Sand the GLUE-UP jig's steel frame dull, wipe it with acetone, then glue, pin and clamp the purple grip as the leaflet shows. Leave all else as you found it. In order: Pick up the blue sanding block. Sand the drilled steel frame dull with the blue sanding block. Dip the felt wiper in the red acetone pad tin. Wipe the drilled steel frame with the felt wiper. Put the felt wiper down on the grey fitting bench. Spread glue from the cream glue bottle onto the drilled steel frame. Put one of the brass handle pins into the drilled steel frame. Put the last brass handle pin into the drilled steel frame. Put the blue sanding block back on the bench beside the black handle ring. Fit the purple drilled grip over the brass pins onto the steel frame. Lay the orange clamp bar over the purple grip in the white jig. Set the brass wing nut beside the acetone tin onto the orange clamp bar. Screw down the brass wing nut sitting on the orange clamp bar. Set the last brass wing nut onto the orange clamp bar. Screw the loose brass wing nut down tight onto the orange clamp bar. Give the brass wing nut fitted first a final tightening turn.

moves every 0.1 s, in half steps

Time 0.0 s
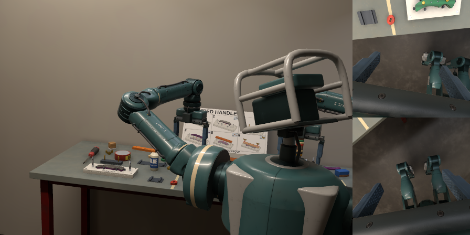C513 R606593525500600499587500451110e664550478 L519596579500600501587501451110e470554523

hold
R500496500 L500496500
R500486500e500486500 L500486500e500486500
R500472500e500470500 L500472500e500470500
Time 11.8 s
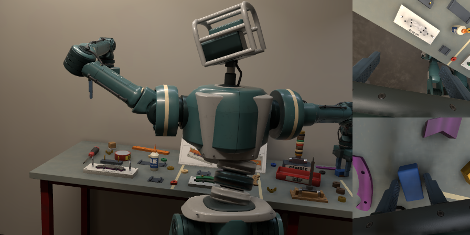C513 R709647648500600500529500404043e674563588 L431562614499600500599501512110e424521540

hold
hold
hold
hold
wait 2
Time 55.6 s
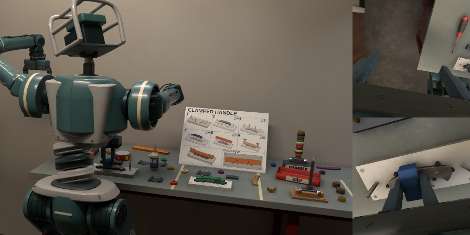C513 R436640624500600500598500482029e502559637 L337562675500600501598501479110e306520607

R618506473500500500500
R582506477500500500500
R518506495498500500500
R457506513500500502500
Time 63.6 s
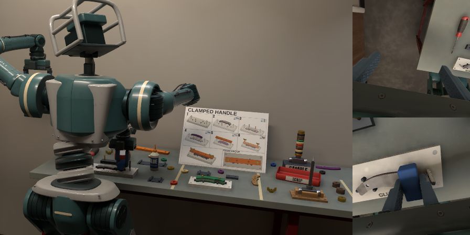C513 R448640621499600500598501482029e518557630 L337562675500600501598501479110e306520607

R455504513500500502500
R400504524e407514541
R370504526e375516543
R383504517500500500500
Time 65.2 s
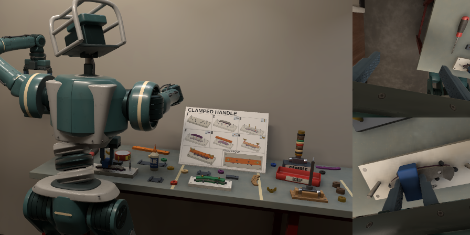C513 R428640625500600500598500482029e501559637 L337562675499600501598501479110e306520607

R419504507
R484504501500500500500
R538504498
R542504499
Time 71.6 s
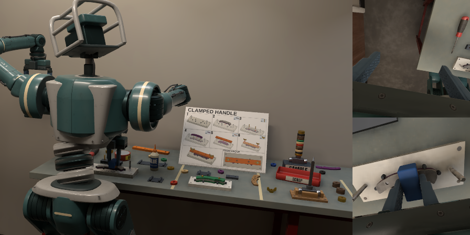C513 R438640623499600500598501482029e508559634 L337562675499600501598501479110e306521607

R383504517500500500500
R417504507500500500500
R484504501500500500500
R548504497500500498500
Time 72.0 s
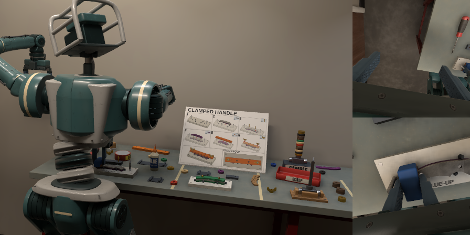C513 R423640625500600500598500482029e492561639 L337562675500600501598501479110e306520607

R605504488
R632504478
R616504475
R581504479500500500500
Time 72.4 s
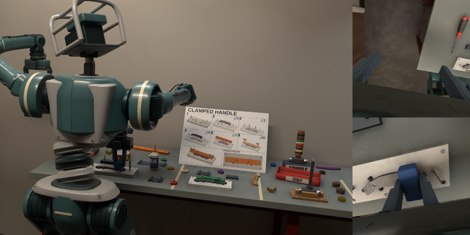C513 R447640621500600500598500482029e514558632 L337562675500600501598501479110e306520607

R516504495500500502500
R455504513500500502500
R400504524e407514541
R372504526e377516543
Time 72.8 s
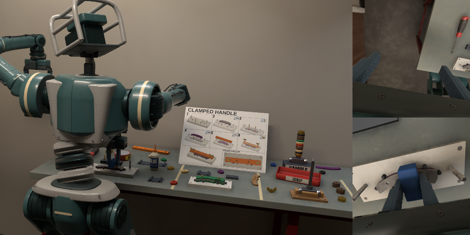C513 R435640624500600500598500482029e508559635 L337562675499600501598501479110e306520607

R385504517
R417504507500500500500
R484504501500500498500
R548504497500500498500
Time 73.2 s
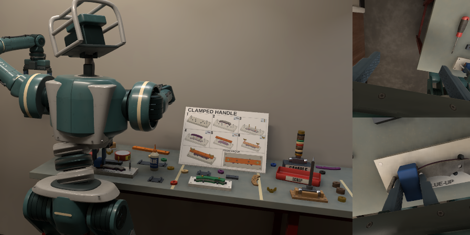C513 R423640625501600500598499482029e492561639 L337562675500600501598501479110e306520607

R605504488
R633504480
R616504475
R579504479500500500500
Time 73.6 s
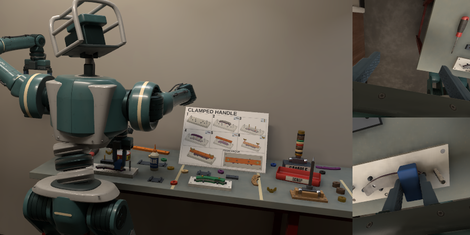C513 R445640621500600500598500482030e514557632 L337562675500600501598501479110e306521607

R516504497
R465504510
R463504512
R484504505
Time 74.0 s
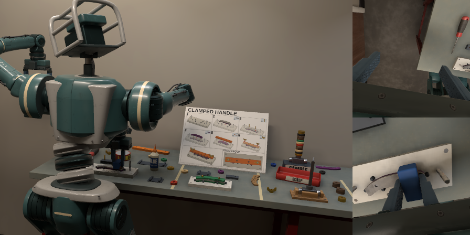C513 R443640622501600500598499482029e513558633 L337562675500600501598501479110e306520607

hold
hold
R437504514500500504500
R380504523e392520536
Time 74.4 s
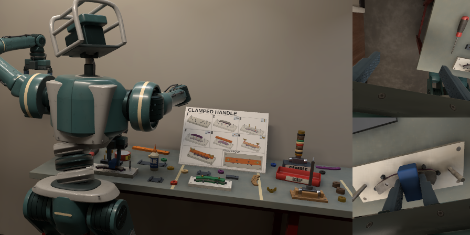C513 R435640624500600500598500482029e508559634 L337562675499600501598501479110e306520607

R381504517e386518529
R419504507500500500500e421510515
R486504501500500500500
R546504497500500498500
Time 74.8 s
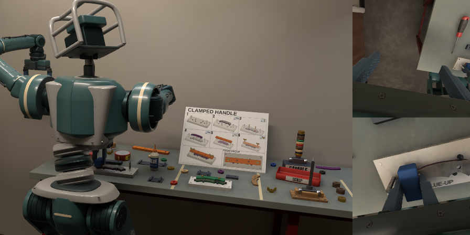C513 R424640625500600500598500482029e492561639 L337562675500600501598501479110e306521607

R601506488
R632506478
R618506475498500500500
R581504479500500500500
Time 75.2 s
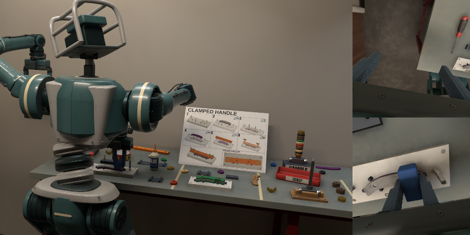C513 R447640621500600500598500482029e514557632 L337562675500600501598501479110e306521607

R518504495500500502500
R455504513
R402506524500500502500
R370504526
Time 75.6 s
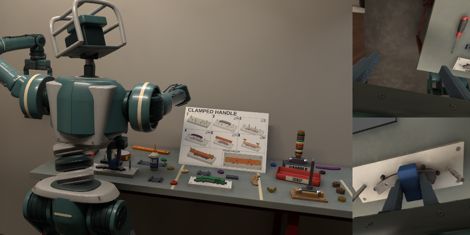C513 R435640624500600500598500482029e508559634 L337562675499600501598501479110e306521607

R379504517500500502500
R417504507500500500500
R484504501500500500500
R546504497500500500500e541490492
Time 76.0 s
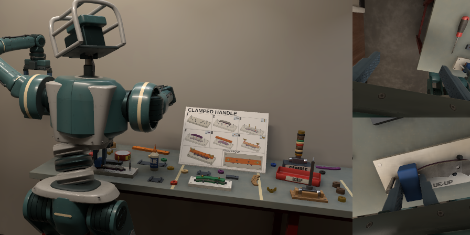C513 R424640625500600500598500482029e493562638 L337562675499600501598501479110e306521607

R599504488e587482481
R630504478500500498500e616480465
R616504475e609484460
R579504479500500500500e576492465
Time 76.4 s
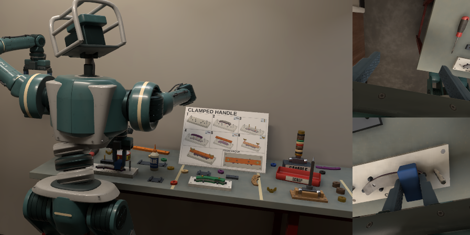C513 R447640621500600500598500482029e514558632 L337562675500600501598501479110e306521607

R516504495500500502500e517498491
R455504513500500502500
R400504524
R370504526
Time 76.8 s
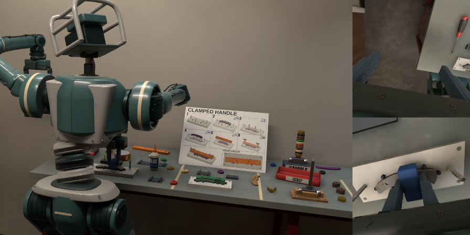C513 R438640623500600500598500482029e508558635 L337562675499600501598501479110e306520607

R383504517500500502500
R417504507500500500500
R482504501500500498500
R546504497
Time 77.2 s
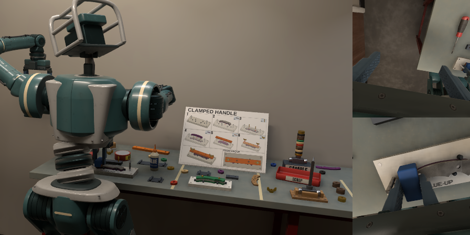C513 R424640625501600500598499482029e492561639 L337562675499600501598501479110e306520607

R601504488498500498500
R630504478
R616504475500500500500e603478460
R579504479e572482466
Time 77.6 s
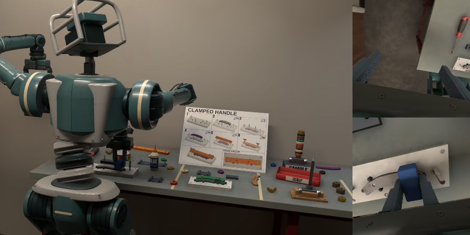C513 R447640621500600500598500482029e514557632 L337562675499600501598501479110e306520607

R516504495500500502500
R455504513
R400504524
R370504526
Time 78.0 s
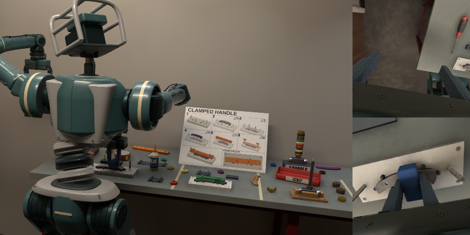C513 R439640623500600500598500482029e508558635 L337562675499600501598501479110e306520607

R381504517
R415504507500500502500
R482504501
R536504498500500502500
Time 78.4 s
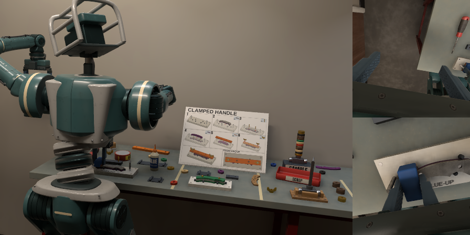C513 R423640625499600500598501482029e493561638 L337562675500600501598501479110e306520607

R542504499
hold
hold
hold
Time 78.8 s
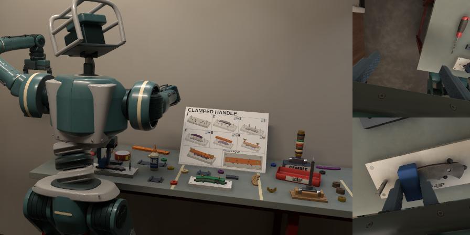C513 R427640625499600500598501482029e497561638 L337562675500600501598501479110e306520607

R504480502
R510456509
R524448528500502500500
R538454542
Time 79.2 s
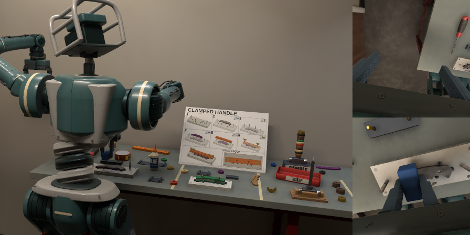C513 R431632629499600500598501481029e502556636 L337562675500600501598501479110e306520607

R541464545500502500500
R534474538500504498500
R519486521
hold
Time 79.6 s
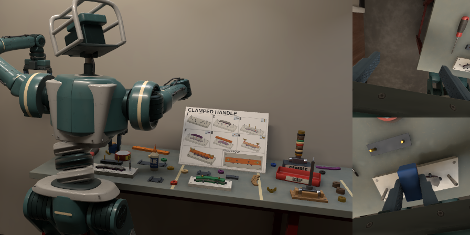C513 R437627636500600500598500479029e510552634 L337562675500600501598501479110e306520607

hold
hold
R507516482500498500500
R514532463
R517538455500498500500
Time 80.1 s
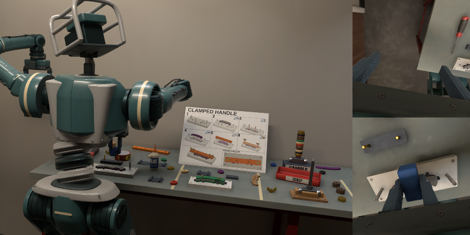C513 R438631632500600500598500480029e511554633 L337562675500600501598501479110e306520607

R517538455500498500500
R514534461500498500500e506516498
R510528471e500512500
R505524482500498500500e500514502
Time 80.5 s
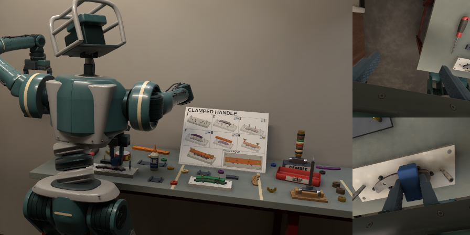C513 R441638624500600500598500481029e512558633 L337562675500600501598501479110e306520607

R502520494e496512500
hold
hold
hold
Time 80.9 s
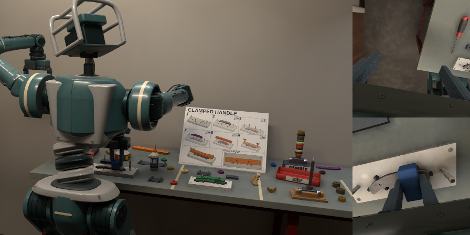C513 R442640622500600500598500482029e512559633 L337562675500600501598501479110e306520607

hold
R500504500
R500506500
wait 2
R467506508
R445506513
R486506503
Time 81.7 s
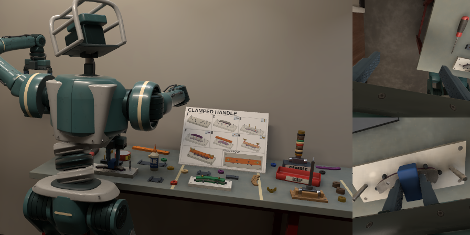C513 R436640624501600500598499482029e506560635 L337562675499600501598501479110e306520607

R543506491498500498500
R579508483498500498500
R573508480500500502500
R518508493
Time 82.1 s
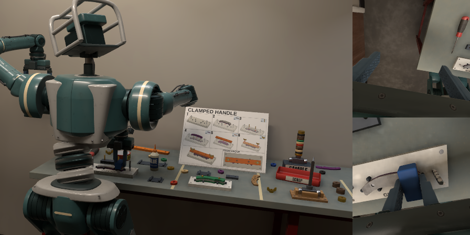C513 R447640621499600500598501482029e518559630 L337562675500600501598501479110e306520607

R459506512500500500500
R425506520500500502500
R427506516500502500500
R484506503500500498500e477500509
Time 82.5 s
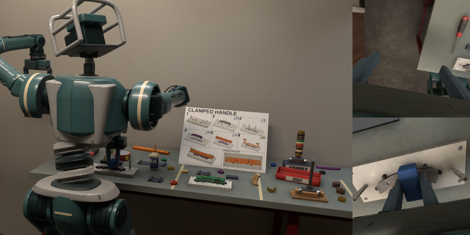C513 R436640624501600500598499482029e506560635 L337562675499600501598501479110e306520607

R543506491498500498500e535490488
R577506483e572492472
R573506482500500500500e572494468
R516506495500500502500e519502491
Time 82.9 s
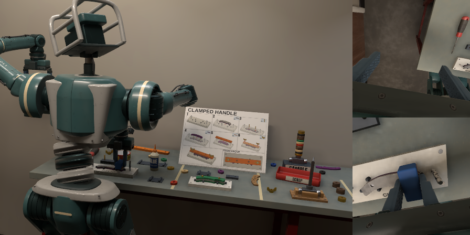C513 R447640621499600500598501482029e518558630 L337562675499600501598501479110e306520607

R457506511500500502500e461508520
R425506520500500500500
R427506516
R484506503500500498500
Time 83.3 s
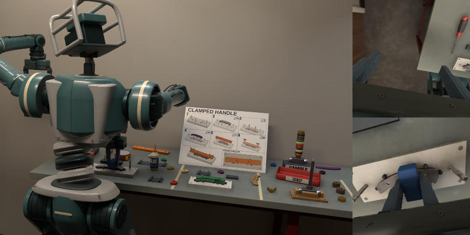C513 R436640624500600500598500482029e506560635 L337562675499600501598501479110e306520607

R545506491498500498500
R577506483
R573506482500500500500
R516506495500500502500
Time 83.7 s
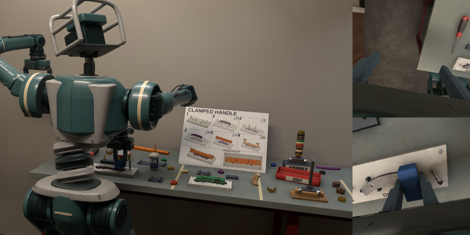C513 R447640621499600500598501482029e518558630 L337562675500600501598501479110e306520607

R457506511500500502500
R425506518500500500500
R429506516500500498500
R484506503500500498500
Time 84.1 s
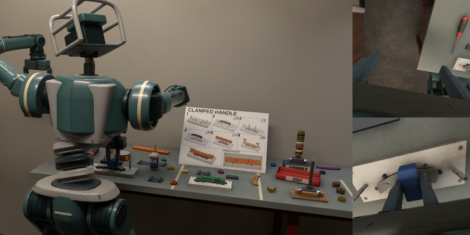C513 R436640624501600500598499482029e506560635 L337562675499600501598501479110e306520607

R545506491e539492486
R577506483e568488472
R573506482498500500500e568492470
R516506495498500502500e521502491
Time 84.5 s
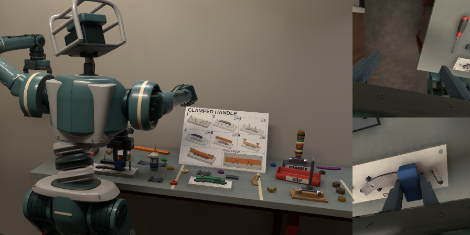C513 R448640621499600500598501482029e517558630 L337562675500600501598501479110e306520607

R457506511500500502500e461510520
R425506518500500500500
R427506516500500500500
R484506503500500498500
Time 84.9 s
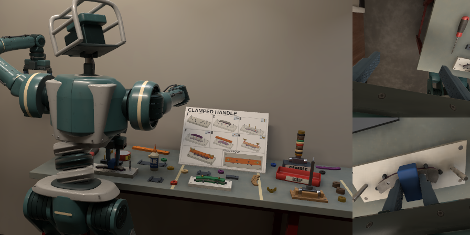C513 R436640623500600500598500482029e506560635 L337562675500600501598501479110e306520607

R545506491
R577506483
R571506482500500500500
R520506495498500500500
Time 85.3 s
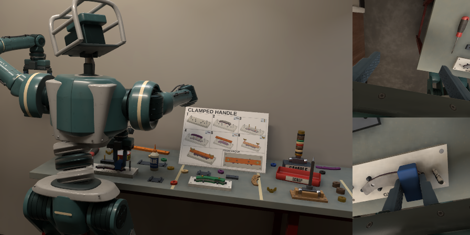C513 R447640621499600501598501482029e518558630 L337562675500600501598501479110e306520607

R459506512
R425506520
R427506516500500500500
R484506503500500498500
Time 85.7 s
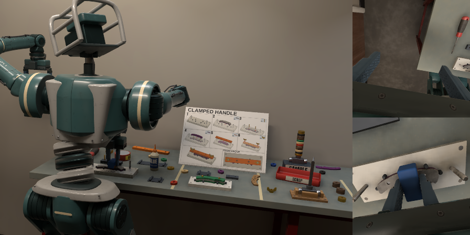C513 R436640624500600500598500482029e506560635 L337562675499600501598501479110e306520607

R545506491
R577506483e570486472
R573506482500500500500e566484470
R518506495498500500500
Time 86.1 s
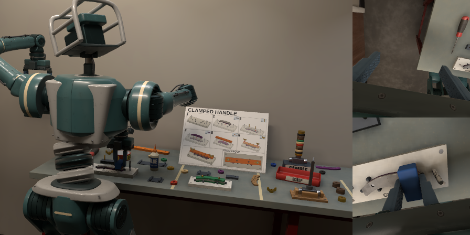C513 R447640621499600500598501482029e517558630 L337562675500600501598501479110e306520607

R457506511500500502500
R425506520500500502500
R429506516500500500500
R486506501500500498500
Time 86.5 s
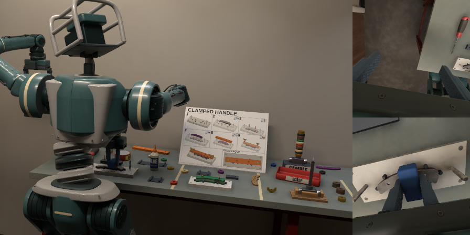C513 R436640624500600500598500482029e506560635 L337562675499600501598501479110e306520607

R545506491498500498500
R577506483498500498500
R571506482500500500500
R516506495500500502500
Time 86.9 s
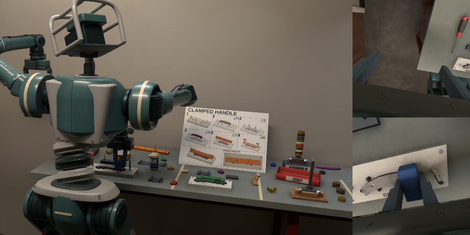C513 R447640621499600500598501482029e517558630 L337562675500600501598501479110e306520607

R459506512500500502500
R427506518500500500500
R427506516500500500500
R484506503500500498500
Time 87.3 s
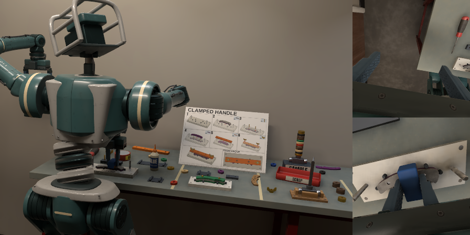C513 R437640623500600500598500482029e506560635 L337562675499600501598501479110e306520607

R547506491
R579506483e568486472
R573506482500500500500e566484470
R516506495500500502500
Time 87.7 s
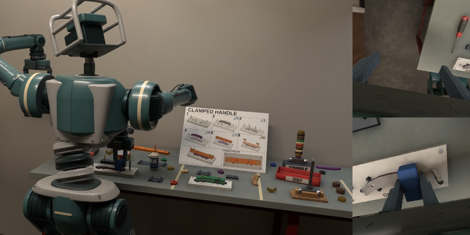C513 R447640621499600501598501482029e517558630 L337562675500600501598501479110e306520607

R457506511
R425506520
R429506516500500500500
R484506503498500498500
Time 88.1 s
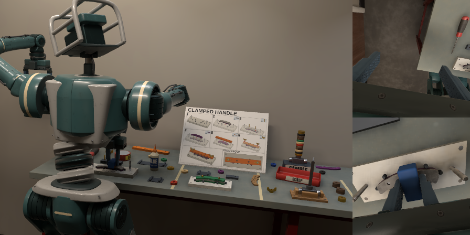C513 R438640623500600500598500482029e506560635 L337562675499600501598501479110e306520607

R545506491
R579506483
R573506480500500500500
R516506495500500502500
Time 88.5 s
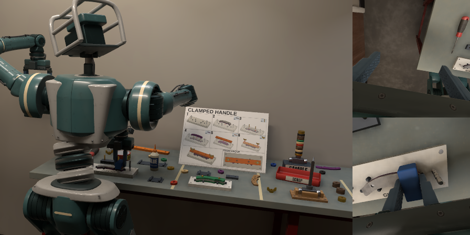C513 R447640621499600500598501482029e517558630 L337562675500600501598501479110e306520607

R457506511500500502500
R425506520500500500500
R429506516
R484506503500500498500
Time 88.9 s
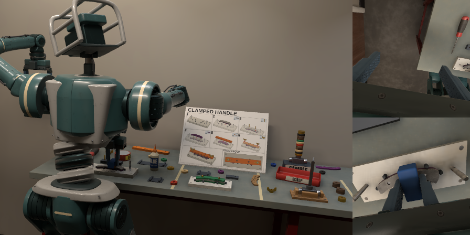C513 R436640624500600500598500482029e506560635 L337562675499600501598501479110e306520607

R547506491e539492486
R579506483e572486472
R573506480500500500500e566488470
R516506493
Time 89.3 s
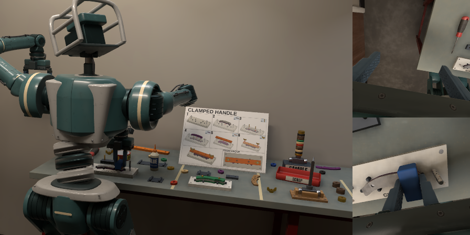C513 R447640621499600501598501482029e517558631 L337562675499600501598501479110e306520607

R463506510
R459506514
R480506507
R492506504500500504500
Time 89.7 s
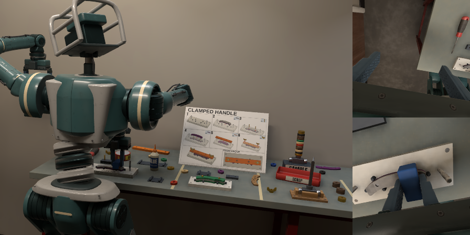C513 R443640622502600500598498482029e511558633 L337562675499600501598501479110e306520607

hold
hold
R494480506
R493456512
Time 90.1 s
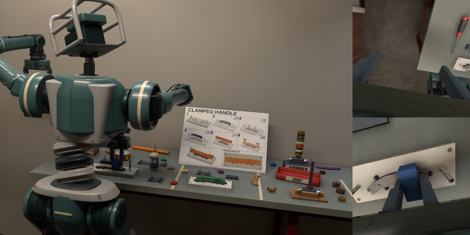C513 R442639623500600500598500482029e512558633 L337562675499600501598501479110e306520607

R488448531500502500500
R481454553500504500500
R478464559
R481474547500502500500
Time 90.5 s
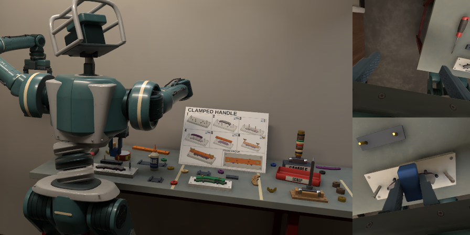C513 R438629632500600499598500480029e510552633 L337562675499600501598501479110e306520607

R490486525
R498496508
hold
hold
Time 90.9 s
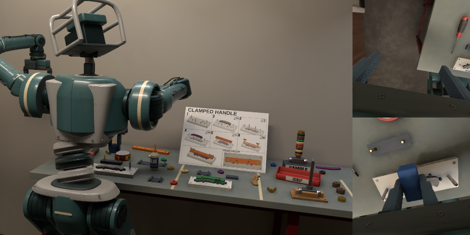C513 R437627636500600500598500480029e509551634 L337562675499600501598501479110e306520607

R507516480
R514532463500498500500
R517540455
R517540455500498500500
